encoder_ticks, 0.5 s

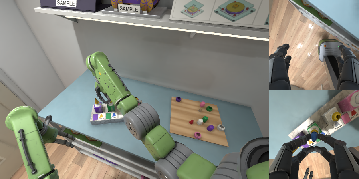R joints -28 35 58 20 120 148 -83, 574 68 162, 0 0 -100, -63 -78 0, 14, tips 19 -14 146, 18 15 146, -18 6 144, -18 -7 144. L joints 23 -37 89 66 74 -164 140, 395 335 74, 0 0 -100, 0 -100 0, 126, tips 18 74 147, 18 -74 147, -18 -74 147, -18 74 147. Torso joints 707. Base. Head -10 45. Camera 114 -12 687, 70 -12 -71, -17 -99 0
1725,2446,2703,2278,3411,3730,1107,14,19,-14,146,18,15,146,-18,6,144,-18,-7,144,2315,1631,3062,2794,2889,187,3645,126,18,74,147,18,-74,147,-18,-74,147,-18,74,147,707,0,0,2048,1935,2559

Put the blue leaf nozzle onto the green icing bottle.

1725,2428,2692,2301,3423,3715,1119,0,19,-5,142,18,3,141,-18,1,141,-18,-1,141,2315,1631,3062,2794,2889,187,3645,126,18,74,147,18,-74,147,-18,-74,147,-18,74,147,707,0,0,2048,1935,2559
